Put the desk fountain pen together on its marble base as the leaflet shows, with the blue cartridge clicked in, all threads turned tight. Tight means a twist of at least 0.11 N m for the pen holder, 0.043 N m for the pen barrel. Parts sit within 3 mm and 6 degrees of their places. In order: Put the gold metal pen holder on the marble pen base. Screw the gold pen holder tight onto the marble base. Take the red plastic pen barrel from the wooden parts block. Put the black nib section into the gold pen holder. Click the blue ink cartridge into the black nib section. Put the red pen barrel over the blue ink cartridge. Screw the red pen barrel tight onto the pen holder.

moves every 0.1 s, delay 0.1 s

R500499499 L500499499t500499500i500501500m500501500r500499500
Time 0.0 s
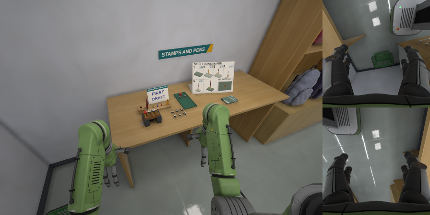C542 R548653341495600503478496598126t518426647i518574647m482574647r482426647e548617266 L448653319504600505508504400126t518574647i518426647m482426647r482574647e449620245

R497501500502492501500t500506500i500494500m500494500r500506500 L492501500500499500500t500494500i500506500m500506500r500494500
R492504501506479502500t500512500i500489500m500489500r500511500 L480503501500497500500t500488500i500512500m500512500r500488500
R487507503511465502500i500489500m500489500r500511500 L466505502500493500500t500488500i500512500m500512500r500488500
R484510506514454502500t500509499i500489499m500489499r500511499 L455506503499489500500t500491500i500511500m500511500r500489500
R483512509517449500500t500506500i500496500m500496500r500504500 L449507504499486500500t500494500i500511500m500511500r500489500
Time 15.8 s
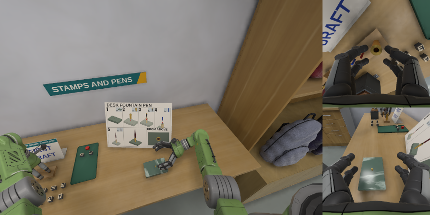C542 R496677343411538476474500597097t518443646i518556646m482556646r482443646e549628285 L341684326500600500589500455037t518526647i518474647m482474647r482526647e399615275

R519510497500503500500 L501499499500502500500t500489500i500511500m500511500r500489500
R528515495500505501500 L501499499500502500500t500488500i500512500m500512500r500488500
R530516494500505501500 L501498499500502500500t500497499i500502499m500502499r500498499
R521515494500504500500 L501498499500502500500t500495498i500509497m500509497r500491497
R509511496500503500500 L501498499500503500500t500489495i500518492m500516493r500484493
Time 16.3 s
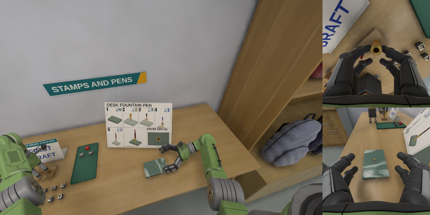C542 R506682342409537481480500598097t518443646i518556646m482556646r482443646e553630283 L341684327500600500588500452020t518517647i518482647m482484647r482516647e399615275

R502506497 Lt500483493i500525489m500523490r500477490
L501499500500502500500
L501497499t500483493i500524490m500513494r500487494
L501494499t500483493
L501489499
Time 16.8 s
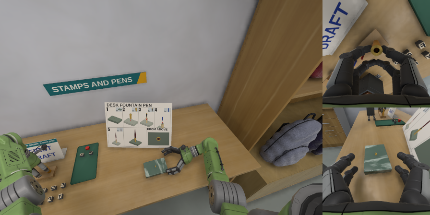C542 R508686341409537483482500598097t518443646i518556646m482556646r482443646e554631282 L341684327500600499586499449016t518516646i518484646m482494642r482506642e399614276

L504484499501501500500i500524489
L516478499501502500500
L530476500500503500500
L543479501499506500500
L552483502499509500500
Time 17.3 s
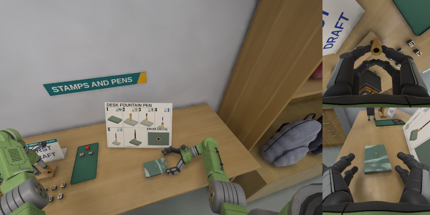C542 R508686341409537483482500598097t518443646i518556646m482556646r482443646e554631282 L347676327500600500585500447016t518516646i518484646m482494642r482505642e404617274

Re500501502 L556488502500510500500e534510491
L556491503500510499500
R501499500501500500500 L556493502499510499500
L556494502499510499500
L556495502500510499500
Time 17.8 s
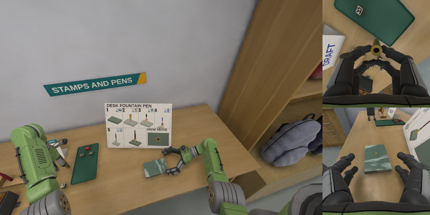C542 R508687341409537483482500598097t518443646i518556646m482556646r482443646e553633282 L373671329499600500575501433016t518516646i518484646m482494642r482505642e420624268

L556495503500510499500
L557496503499510499500
L557496503499510499500
L556497502500509499500
L556498502500509500500
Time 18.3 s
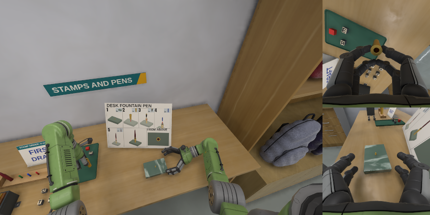C542 R508687342409537483482500598097t518443646i518556646m482556646r482443646e553633282 L402669330499600500561500421016t518516646i518484646m482494642r482505642e434627263

L556498502500510499500
L555498503500510499500
L555499503500510499500
L555499503500510499500
L555500502500510499500
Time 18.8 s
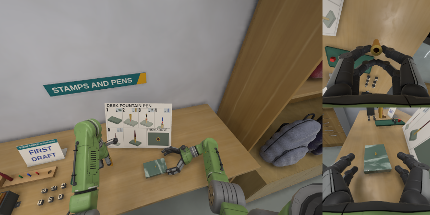C542 R508687342409537483482500598097t518443646i518556646m482556646r482443646e553633282 L431668332499600500547501412016t518516646i518484646m482494642r482505642e444629260

L555500502500509499500
L555501502500509499500
L554502503500510499500
L554503503500510499500
L554505503500509499500
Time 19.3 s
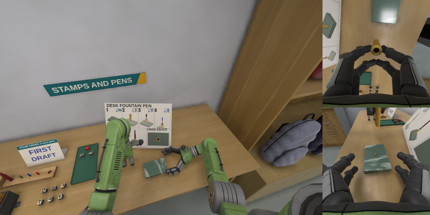C542 R508687342409537483482500598097t518443646i518556646m482556646r482443646e553633282 L460669334499600500530500405016t518516646i518484646m482494642r482505642e453630261

L553508502500509499500
L549511502500509499500
L534512501
L518511500
R499499498 L505507499501500499500
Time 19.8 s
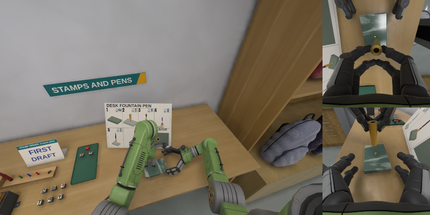C542 R508687342409537483482500598097t518443646i518556646m482556646r482443646e553633282 L485674335499600499516499401016t518516646i518484646m482494642r482505642e461632266

hold
hold
L499499499
hold
hold
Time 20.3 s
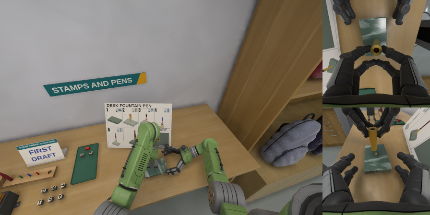C542 R508687341409537483482500598097t518443646i518556646m482556646r482443646e553633282 L487676336500600500516500401016t518516646i518484646m482494642r482505642e462634266

R499499499 L499499499
R498499498 L498500499
hold
hold
hold
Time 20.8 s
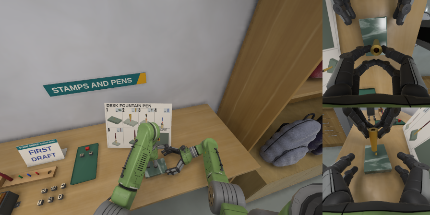C542 R507687341409537483482500598097t518443646i518556646m482556646r482443646e553633281 L487676336500600500516500401016t518516646i518484646m482494642r482505642e462634265

R496501501
R492502502
R491504501
R491505498
R490506497
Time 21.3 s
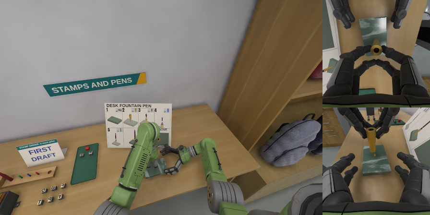C542 R505688342409537483482500598097t518443646i518556646m482556646r482443646e552633282 L487676336500600500516500401016t518516646i518484646m482494642r482505642e462634265

R490506496 L499499499
R490506496 L499501501
R491505496 L499504503
R493504497 L499505503
R495503498 L499505501
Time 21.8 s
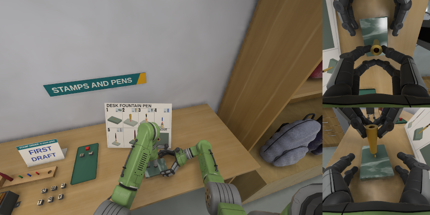C542 R500691341409537483482500598097t518443646i518556646m482556646r482443646e550635282 L487677337500600500516500401016t518516646i518484646m482494642r482505642e462634266

hold
hold
hold
hold
hold
Rt500504500i500496500m500496500r500503500 L500502498
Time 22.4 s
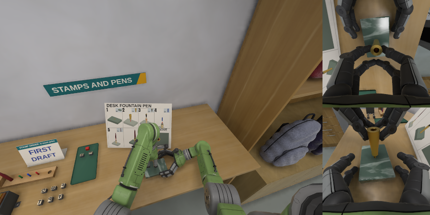C542 R499692341409537483482500598097t518443646i518556646m482556646r482443646e550635282 L487678337500600500516500401016t518516646i518484646m482494642r482505642e462635266

Rt500509500i500491500m500491500r500509500 L500505498
Rt500505501i500497501m500497501r500502501 L500506498t500485494i500523490m500511495r500489495
Rt500505501i500492501m500492501r500508501 L499505499
Rt500497500i500497500m500497500r500503500 L499504499i500522490
Rt500503500i500496500m500496500 L500503499m500510495r500490495
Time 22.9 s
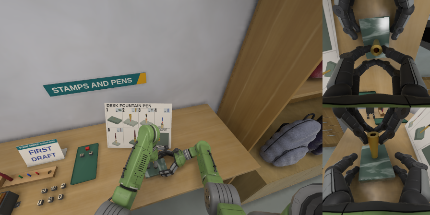C542 R499692341409537483482500598086t518449647i518551647m482551647r482448647e550635281 L487681337500600500516500401016t518516646i518484646m482494643r482506643e462636266

Rt500502500i500496500m500501500r500498500 Li500522491
Rt500504500i500497500m500501500r500498500
Rt500503500
Rt500503500
Rt500501500i500497500m500497500r500503500
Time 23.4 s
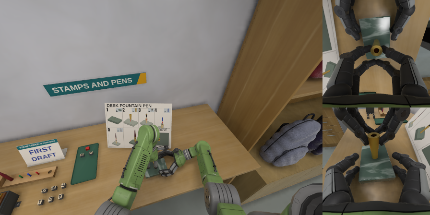C542 R499692341409537483482500598075t518453647i518545647m482550647r482448647e550635282 L487681337500600500516500401016t518516646i518484646m482494643r482506643e462636266

Rt500506500i500488499m500487500r500513500
Rt500499500i500501500m500499500r500501500
Rt500499500i500498500m500497500r500503500
Rt500499500i500507501m500497500r500505500 L499502499500507501500
Ri500503500m500495500r500507500 L499502501500517501500
Ri500503500m500494500r500508500 L500503504500533501500
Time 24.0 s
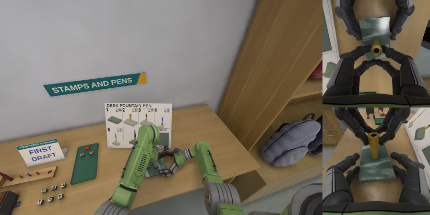C542 R499692341409537483482500598071t518454647i518541647m482549647r482450647e550635282 L487681337500600500513500401016t518516646i518484646m482494643r482506643e462636266

Rm500493500r500509500 L501502507500549500500
L503502507500559500500
Rm500492500r500510500 L505503507500561501500
Rm500491500r500511500 L507503506500562501500
Rm500490499r500512499 L508502504500562501500
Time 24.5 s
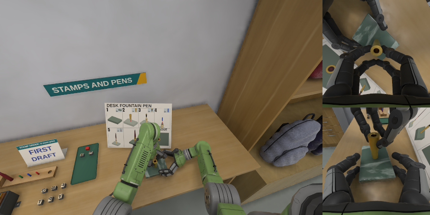C542 R499692341409537483482500598073t518455647i518544647m482548647r482451647e550635282 L488681341500600500435500424016t518516646i518484646m482494643r482506643e463632269

L509502502500562500500
Rm500489499r500513499 L510503500500562500500
Rm500488499r500514499e500501501 L510503497500561500500e504490500
Rr500515499 L509502495500561501500
Rm500487499 L508503493500562500500
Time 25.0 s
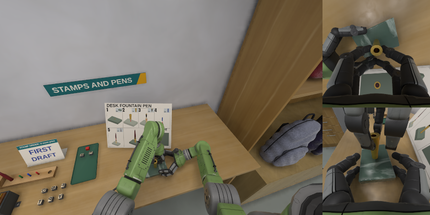C542 R499693341409537483482500598073t518455647i518544647m482548646r482451646e550636282 L493682343500600500403500524016t519516646i518484646m482494643r482506643e465628271

Rm500486499r500516499 L507503492500562500500
Rr500517499 L505502490500562500500
Rm500485500r500518499 L503502489500562500500
Rr500519499 L501503489500562500500
Rm500484500 L499502489500562500500
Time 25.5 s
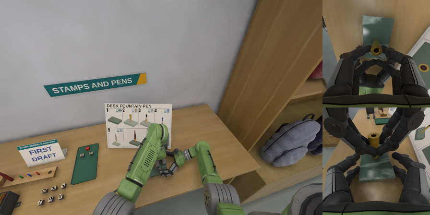C542 R499693341409537483482500598073t518455647i518544647m482548646r482451646e550636282 L496682339500600500478500597016t519516646i518484646m482494643r482506643e466625269

Rm500483499r500520499 L497502489500562500500
Rm500482499r500520499 L495503490500562500500
Rr500521499 L493503491500562500500
Rm500481499r500522499 L491502493499562500500
Rm500480498r500522498 L490502495499562500500
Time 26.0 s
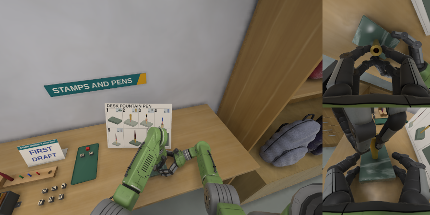C542 R499693341409537483482500598073t518455647i518544647m482548647r482452646e550636282 L495682335500600501577500564016t519516646i518483646m482494643r482506643e464623264

Rr500523498 L490502497499562500500
Rm500479498r500524498 L490502499500562500500
L490503501500561500500
Rm500478498r500525498 L491502502500556500500
Rm500477498r500526497 L493502503499547501500
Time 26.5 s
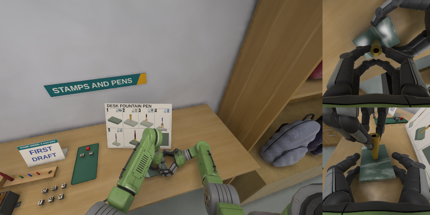C542 R499693341409537483482500598073t518455647i518544647m482548646r482452647e550636282 L490682334500600501592500461016t518516646i518483646m482494643r482506643e462619262

L496502502499531501500
Rm500476498r500527497
L499502499500504500500
Rm500475497r500528496 Le501493502
Rr500529496e500501501 Le501492502
